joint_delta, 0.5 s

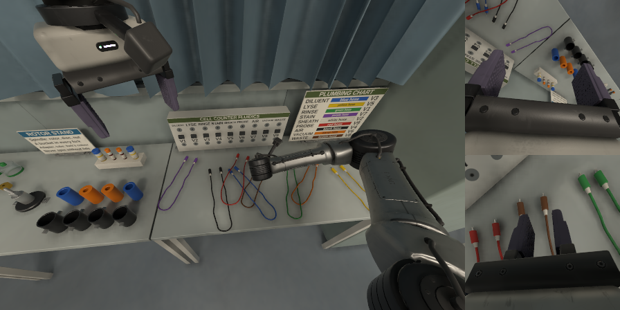R joints 77 68 -98 120 30 -105 -58, 460 -465 77, 30 -75 -59, -93 -38 0, 27. L joints 137 -1 -106 64 139 -98 62, 471 -76 477, 0 0 -100, 0 100 0, 94. Torso joints 257. Base. Camera 220 -51 605, 51 -44 -74, -65 -76 0

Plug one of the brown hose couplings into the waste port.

R458494471413411564510500 B500500500
